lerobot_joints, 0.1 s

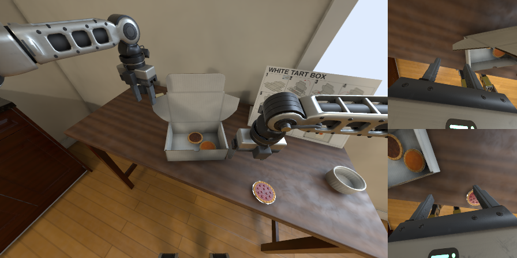R joints 89 53 -97 131 -105 82 -99, 355 -173 128, 15 0 -99, -4 -100 -1, 95. L joints 102 31 -99 73 101 -90 19, 537 181 225, 0 0 -100, -38 -93 1, 55. Torso joints 470. Base. Head 0 46. Camera 121 0 494, 70 0 -72, 0 -100 0
{"right_j1.pos": 88.5, "right_j2.pos": 53.4, "right_j3.pos": -97.3, "right_j4.pos": 130.9, "right_j5.pos": -105.0, "right_j6.pos": 82.1, "right_j7.pos": -98.6, "right_grip.pos": 86, "left_j1.pos": 102.4, "left_j2.pos": 30.9, "left_j3.pos": -99.2, "left_j4.pos": 73.4, "left_j5.pos": 101.3, "left_j6.pos": -90.4, "left_j7.pos": 19.4, "left_grip.pos": 50, "t1.pos": 469.9, "forward.pos": 0.0, "left.pos": 0.0, "turn_left.pos": 0.0, "pan.pos": 0.0, "tilt.pos": 45.8}

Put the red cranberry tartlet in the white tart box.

{"right_j1.pos": 84.4, "right_j2.pos": 62.4, "right_j3.pos": -100.4, "right_j4.pos": 135.3, "right_j5.pos": -106.8, "right_j6.pos": 80.0, "right_j7.pos": -101.3, "right_grip.pos": 86, "left_j1.pos": 102.4, "left_j2.pos": 30.9, "left_j3.pos": -99.2, "left_j4.pos": 73.4, "left_j5.pos": 101.3, "left_j6.pos": -90.4, "left_j7.pos": 19.4, "left_grip.pos": 50, "t1.pos": 469.9, "forward.pos": 0.0, "left.pos": 0.0, "turn_left.pos": 0.0, "pan.pos": 0.0, "tilt.pos": 45.8}
